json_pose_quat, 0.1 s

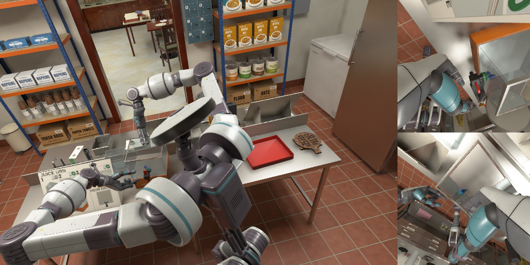R 606 -147 385, -79 59 -17, 13 -11 -98, 119, tips 22 -14 152, 30 128 154, 6 130 154. L 556 14 210, -50 -86 -1, 3 -3 100, 26, tips 21 -26 153, 22 -90 155, 9 -54 92. Base. Camera -381 458 1191, 53 -59 -61, -79 -60 -11
{"right": {"position": [0.606, -0.147, 0.385], "rotation": [0.572, -0.687, -0.340, 0.292], "gripper": 0.119, "thumb": [0.022, -0.014, 0.152], "index": [0.030, 0.128, 0.154], "middle": [0.006, 0.130, 0.154]}, "left": {"position": [0.556, 0.014, 0.210], "rotation": [0.676, 0.688, -0.171, -0.198], "gripper": 0.026, "thumb": [0.021, -0.026, 0.153], "index": [0.022, -0.090, 0.155], "middle": [0.009, -0.054, 0.092]}, "base": [0.000, 0.000, 0.000]}

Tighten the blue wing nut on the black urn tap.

{"done": true}
